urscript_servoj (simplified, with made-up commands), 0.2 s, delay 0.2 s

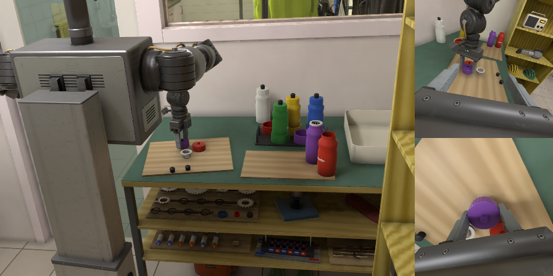R joints 84 1 -123 66 -57 8 -101, 569 -81 46, 0 0 -100, 99 -17 0, 57. L joints 69 53 -116 108 15 22 -121, 470 122 200, 18 -97 -18, -98 -19 0, 96. Torso joints 925. Base. Camera -1033 -645 830, 88 25 -41, 24 -97 -7
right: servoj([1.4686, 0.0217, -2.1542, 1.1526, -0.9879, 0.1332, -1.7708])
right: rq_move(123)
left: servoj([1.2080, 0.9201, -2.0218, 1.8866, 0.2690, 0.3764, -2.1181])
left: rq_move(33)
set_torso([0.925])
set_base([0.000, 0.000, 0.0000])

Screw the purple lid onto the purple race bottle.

right: servoj([1.6358, 0.2682, -2.1276, 1.4523, -1.0399, 0.1298, -1.7545])
right: rq_move(146)
set_base([0.000, 0.000, -0.0003])
